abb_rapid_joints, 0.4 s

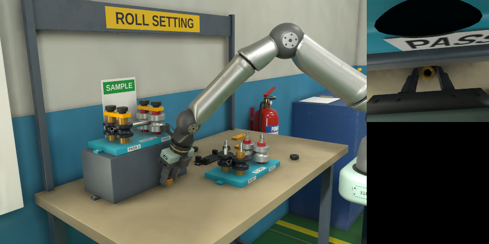R joints 50 47 0 88 -34 29 67, 418 -542 871, 0 -43 -90, -100 -1 0, 41. Torso joints 519. Base. Camera 1135 193 1272, -72 -66 -20, -67 74 -3
MoveAbsJ [50.0,47.0,0.2,88.1,-33.9,29.3,67.4], vmax, fine, tool0;
g_MoveTo 40.9;
Set_torso [519.2];
Set_base [0.0,0.0,0.0];

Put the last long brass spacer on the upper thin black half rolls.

MoveAbsJ [49.9,46.7,0.2,88.3,-33.8,29.4,67.3], vmax, fine, tool0;
g_MoveTo 0.9;
Set_base [-0.1,0.0,0.0];
